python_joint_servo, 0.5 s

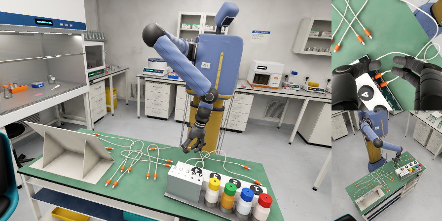R joints 104 10 -129 104 -60 5 39, 681 -28 104, -1 -15 -99, -78 62 -8, 24, tips 0 -24 159, 15 23 160, -15 22 160. Torso joints 910. Base. Camera 1572 50 718, -89 -25 -38, -29 95 6
arm.servo_j([1.808, 0.178, -2.258, 1.822, -1.045, 0.090, 0.687])
arm.gripper.move(0.024)
arm.move_thumb(0.000, -0.024, 0.159)
arm.move_index(0.015, 0.023, 0.160)
arm.move_middle(-0.015, 0.022, 0.160)
torso.move(0.910)
base.move(0.000, 0.000, 0.000)

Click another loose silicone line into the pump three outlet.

arm.servo_j([1.738, 0.413, -2.193, 1.876, -1.037, -0.007, -0.093])
arm.gripper.move(0.025)
arm.move_thumb(0.000, -0.024, 0.158)
arm.move_middle(-0.015, 0.023, 0.160)
torso.move(0.907)
